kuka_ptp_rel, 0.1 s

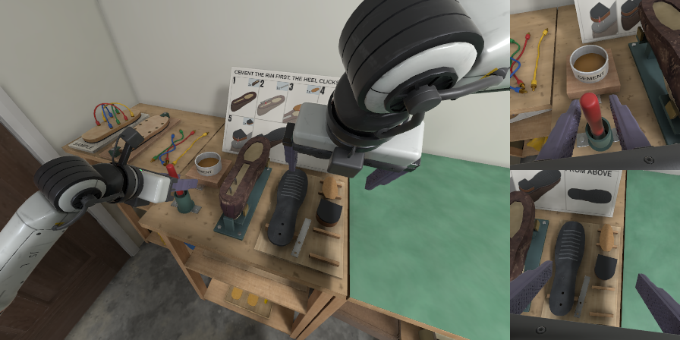R joints 118 38 -92 130 -90 102 115, 405 -174 1028, 45 -23 -87, -44 -90 0, 128. L joints 31 37 -30 124 -142 80 23, 535 142 902, 65 -32 -69, -44 -90 1, 45. Torso joints 309. Base. Head -6 43. Camera 153 -8 1283, 73 -7 -68, -10 -100 0

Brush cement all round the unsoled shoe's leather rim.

R: PTP_REL {A1 -0.01, A2 0.05, A3 0.00, A4 0.02, A5 -0.01, A6 -0.01, A7 -0.02}
L: PTP_REL {A1 3.52, A2 -1.39, A3 -1.36, A4 -1.90, A5 1.61, A6 5.11, A7 0.68}
